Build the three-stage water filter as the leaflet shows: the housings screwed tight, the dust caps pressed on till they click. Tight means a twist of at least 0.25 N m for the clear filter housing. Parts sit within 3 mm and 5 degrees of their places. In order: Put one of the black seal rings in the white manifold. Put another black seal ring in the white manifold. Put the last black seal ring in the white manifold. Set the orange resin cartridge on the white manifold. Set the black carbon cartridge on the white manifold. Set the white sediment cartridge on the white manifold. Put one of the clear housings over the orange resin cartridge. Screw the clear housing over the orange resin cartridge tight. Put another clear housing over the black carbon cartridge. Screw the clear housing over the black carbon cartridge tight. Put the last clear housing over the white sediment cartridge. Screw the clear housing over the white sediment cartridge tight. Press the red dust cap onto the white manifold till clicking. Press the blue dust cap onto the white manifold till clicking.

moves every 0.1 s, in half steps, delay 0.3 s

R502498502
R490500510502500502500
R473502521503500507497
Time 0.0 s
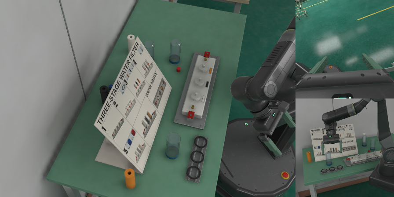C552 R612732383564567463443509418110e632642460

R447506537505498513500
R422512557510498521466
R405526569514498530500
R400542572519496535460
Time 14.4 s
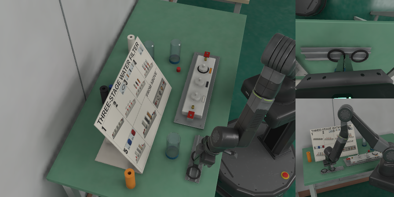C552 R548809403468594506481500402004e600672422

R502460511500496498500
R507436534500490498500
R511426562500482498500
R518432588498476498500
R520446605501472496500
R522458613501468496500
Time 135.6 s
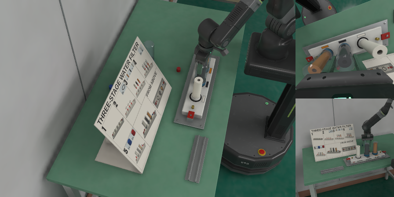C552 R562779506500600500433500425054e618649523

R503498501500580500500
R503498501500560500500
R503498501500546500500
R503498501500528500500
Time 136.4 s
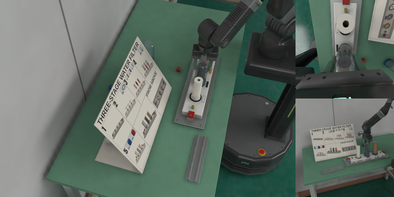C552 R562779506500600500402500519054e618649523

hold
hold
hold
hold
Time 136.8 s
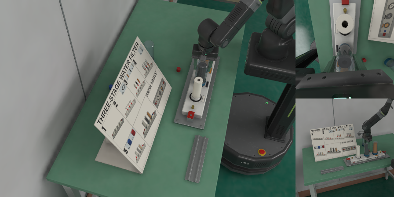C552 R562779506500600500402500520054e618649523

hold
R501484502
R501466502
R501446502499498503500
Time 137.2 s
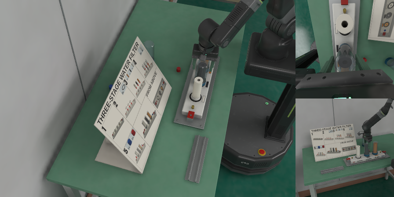C552 R562779506500600500402500522067e618649524

R497436504498492508500
R477432517495474521500
R451436536494454531503
R435456552500442532500
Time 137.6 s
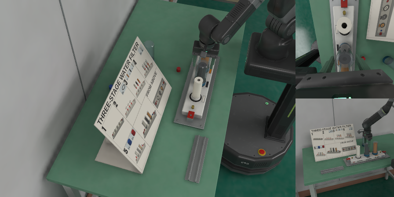C552 R562771506498600499402498521067e625645528

R426480561508436530507
R425496562515432526500
R428500560521430521503
R432500558525430516500
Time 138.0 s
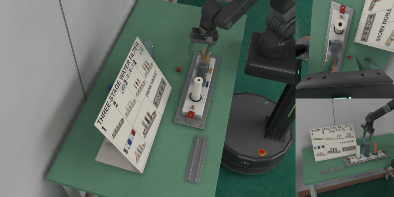C552 R551760514479598493403478486074e630642536

R433500557527432512503
R436500558527432508500
R438498557528430505500
R438498557528430501500
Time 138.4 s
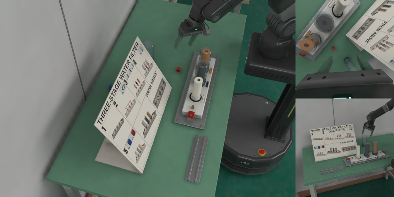C552 R535760526469595494427472437080e623644538

R439500559527430499500
R437506560523430501500
R434512559521430500500
R439534554515432498500
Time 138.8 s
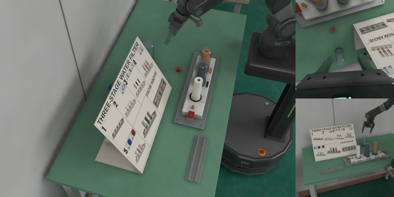C552 R521759538469595496469487406080e612648540

R450558546509434500500
R468562529504448503500
R486550512501466502500
R499526503499484503500
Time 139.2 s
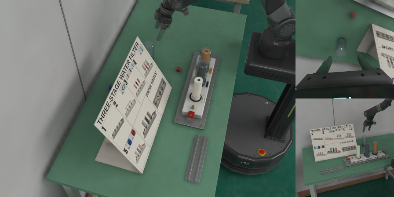C552 R508765550472596493520499402080e597657545

R503508501
R503500501500500500500
hold
R502498499
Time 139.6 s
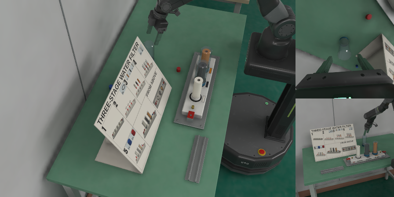C552 R504774553473596488541500409080e592660547

hold
hold
hold
R503498501
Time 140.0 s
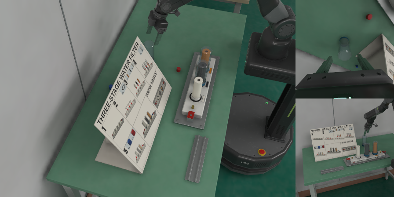C552 R504774553473596488541500409080e592660547

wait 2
R493508495506500490500
R482522492511500478500
R482544492514500467500
R492560498515500462500
R497560499512500473500
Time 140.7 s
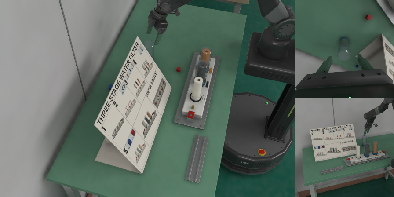C552 R503775552478597491541500409080e587664545

R500546500506500490460
R503524501502500499460
R503506501500500500460
hold
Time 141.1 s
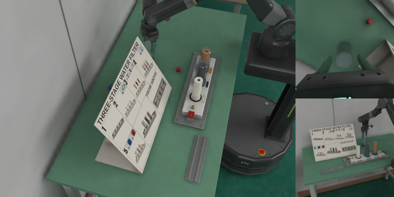C552 R500788551500600500541500409080e576676542

R503498501498500501460
R503498501498500501460
R503498501500500500490
R503498501500500500490
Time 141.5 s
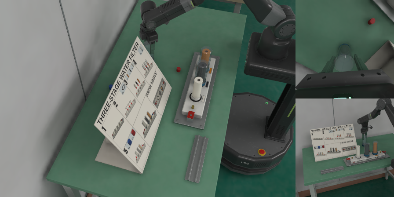C552 R501790551500600500541500409054e575676542

R503498501500500500490
hold
hold
hold
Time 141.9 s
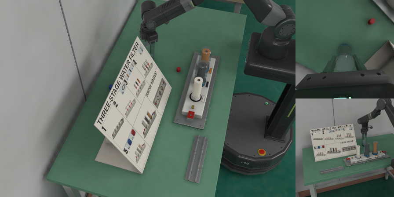C552 R501790551500600500541500409054e575676542

hold
R503480501500496500500
R504456500500488500500
R510426492501466502500
R515406482500444500500
R525402470500432500500
R532412462500428500500
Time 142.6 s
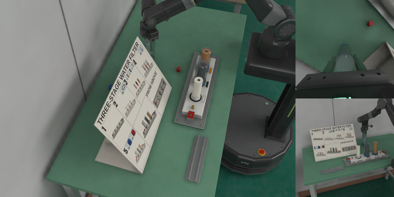C552 R501781551500600500551500414054e579672542

R536426457500426500500
R539436455500426500500
R540444453500426500500
R541450450497424499500
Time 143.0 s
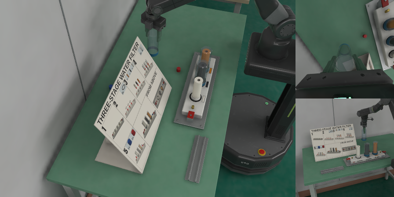C552 R508761542500600500591500458054e590662539

R543456449499424498500
R544460448500426500500
R546466447500426500500
R546468447500426500500
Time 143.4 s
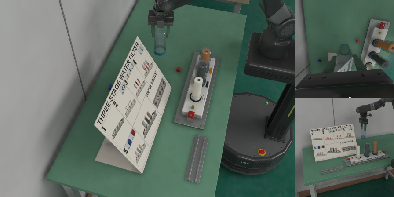C552 R516752532500600500600500506054e600655536

R546472447500426500500
R547474444498426501500
R549478443497426499500
R549482441500424500500
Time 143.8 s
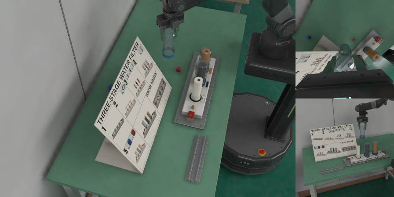C552 R525746520500600501581500558054e610651533

R552484437500424500500
R554488436500426500500
R557490434500426500500
R560494430499426498500
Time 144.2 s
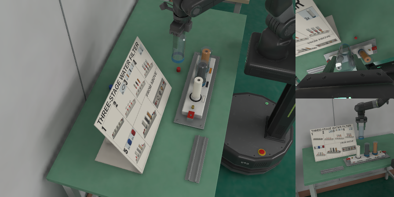C552 R536742507500600500538500593054e618647530

R562500427497428499500
R561508428498434501500
R549514443500450500500
R531518465500468500500
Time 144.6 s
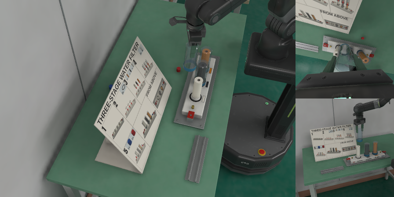C552 R548741492500600500484500599054e625645527

R515512485499486498500
hold
R501498502
hold
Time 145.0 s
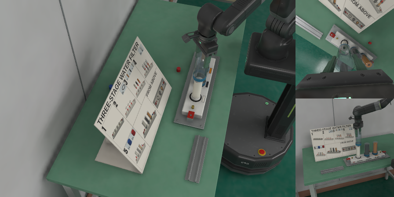C552 R555745483500600500458500591054e628645524

hold
hold
hold
R500498504
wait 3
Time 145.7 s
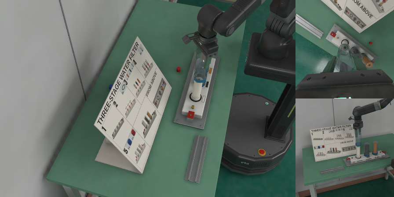C552 R555745483500600500458500591054e628645524

R499510503
R499524503
R499536503
R501544502
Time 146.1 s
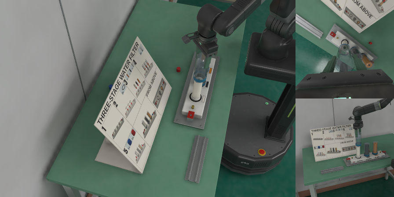C552 R555745483500600500458500591054e627646524

R501556502
R502570504
R501574502
R501572502
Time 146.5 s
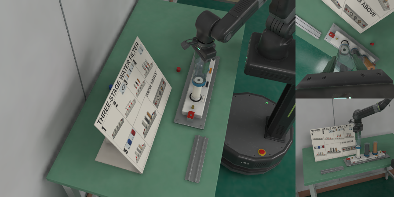C552 R555756484500600500459500591054e623648521

R503556501
R504540503
R504526503
R501518502
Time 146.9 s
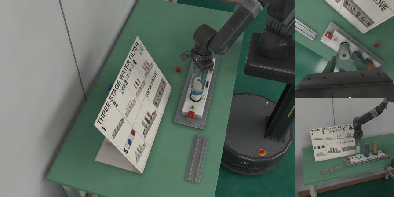C552 R555771484501600500459500591054e617652515

R501514502
R501512502
hold
hold
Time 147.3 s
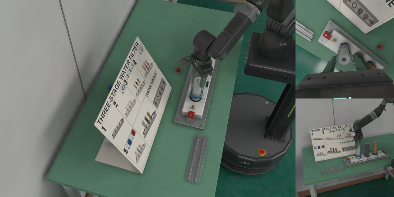C552 R555776484500600500459500591055e615653513

R502502504500528500500
R502502504500560500500
R502502504500590500500
R502502504500608500500
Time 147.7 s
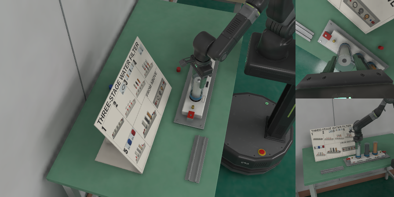C552 R555776483500600500465500594054e615654513

R502502504500616500500
R502502504500618500500
R504502503500620500500
R503502501500620500500
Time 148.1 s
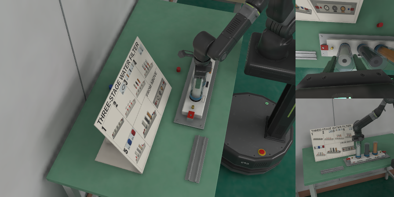C552 R555776484500600500538500593054e614654513

R503502501500620500500
R503502501500618500500
R501502502500618500500
R500502500500620500500
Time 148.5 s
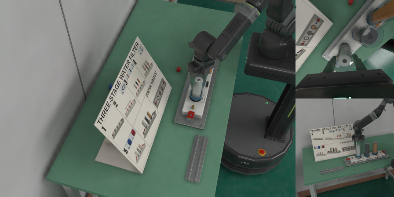C552 R555777484500600500595500530054e615654513

R500502500500620500500
R500502500500618500500
R500502500500618500500
R498502501500620500500
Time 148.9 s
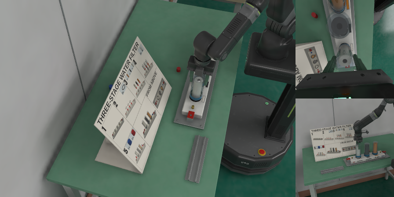C552 R555777484500600500584500446054e615654513

R498502501500620500500
R498502501500618500500
R499502503500618500500
R499502503500620500500
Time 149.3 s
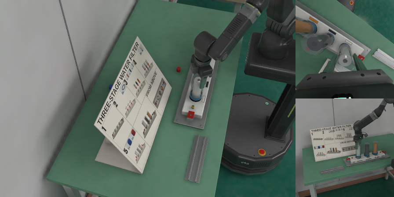C552 R555777483500600500513500401054e615654513

R499502503500620500500
R499502503500618500500
R500502504500618500500
R500502504500620500500
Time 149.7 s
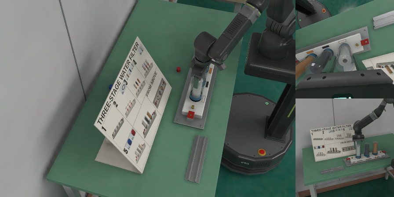C552 R555777483500600500432500426054e615654513

R500502504500620500500
R503502505500616500500
R503502505500600500500
R503502505500578500500
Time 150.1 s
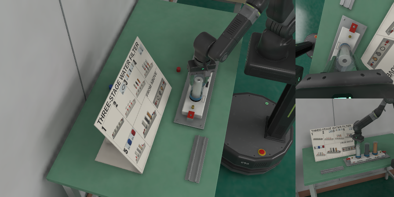C552 R555777483500600500400500504054e615654513

R503502505500544500500
R505502504500516500500
hold
hold
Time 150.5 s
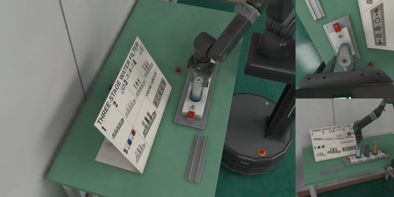C552 R555777483500600500418500557054e614654513

R501498502
hold
hold
hold
R503498501500500500513
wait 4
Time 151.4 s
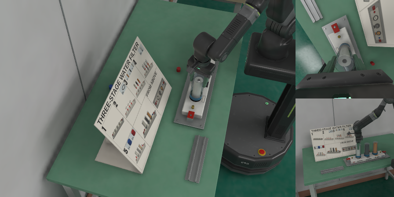C552 R555777483500600500418500558054e614654513

hold
R501500502500498500500
R502500504500478500500
R503502505500452500500
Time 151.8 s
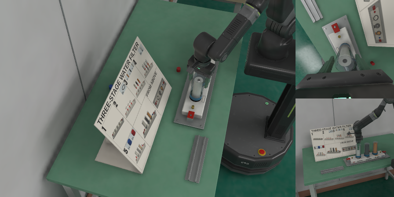C552 R555777483500600500418500558067e615654513

R503502505498424501500
R502500504498402501500
R501498502500392500500
R503498501502390499500
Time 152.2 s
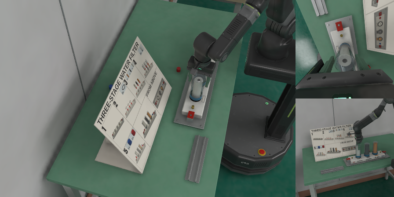C552 R555778484500600500404500528067e614654513

R503500501500388500500
R501498502500388500500
R501498502500390500500
R501498502500390500500
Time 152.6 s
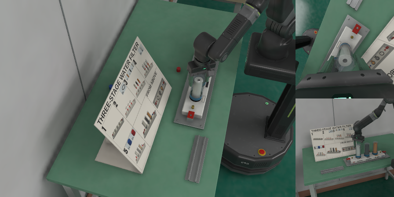C552 R555778483500600500414500449067e614654513

R501500502500390500500
R501500502500390500500
R503498501500388500500
R503498501500388500500
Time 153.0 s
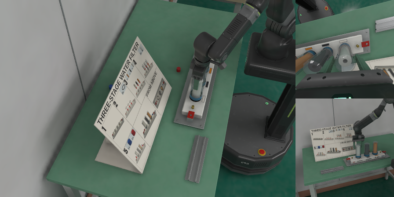C552 R555777484500600500478500402067e615654513

R501498502500390500500
R501500502500390500500
R501500502500390500500
R501498502500390500500
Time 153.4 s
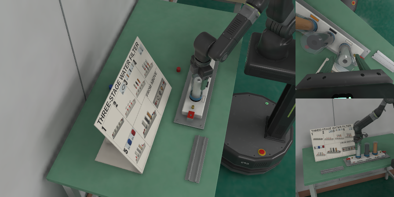C552 R555777483500600500557500418067e615654513

R501498502500388500500
R501498502500388500500
R501498502500390500500
R501498502500392500500
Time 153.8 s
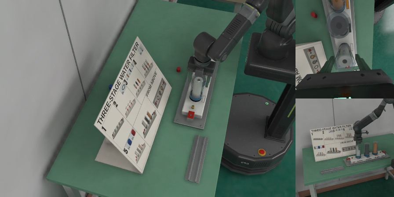C552 R555777484500600500599500486067e614654513

R503500501500404500500
R503500501500422500460
R501498502498454501460
R501498502498482501460
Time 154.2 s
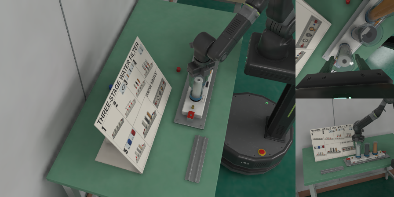C552 R555777484501600500580499560067e614654513

R501498502500496500460
R502498504500502500490
R502498504500524500490
R502498504500550500490
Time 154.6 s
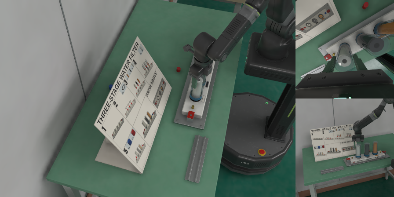C552 R555778483500600500566500575055e614654513

R502498504500578500500
R502498504500600500500
R502498504500610500500
R504498503500612500500
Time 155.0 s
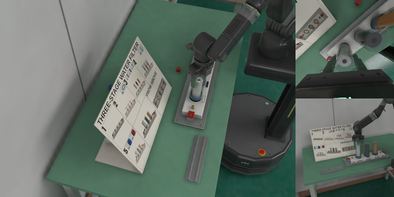C552 R555778483500600500591500541055e614654513

R504498503500612500500
R504498503500612500500
R504498503500612500500
R504498503502614499500
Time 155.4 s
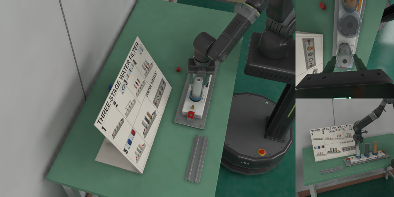C552 R555778483500600500596500471055e614654513

R504498503502614499500
R504498503500612500500
R504498503500612500500
R504498503500612500500
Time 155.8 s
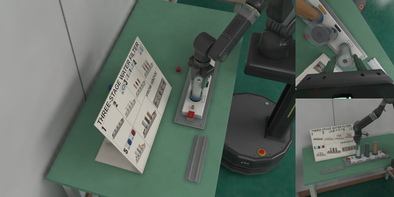C552 R555778483500600500543500410055e614654513

R504498503500612500500
R504498503500610500500
R504498503500610500500
R504498503500612500500
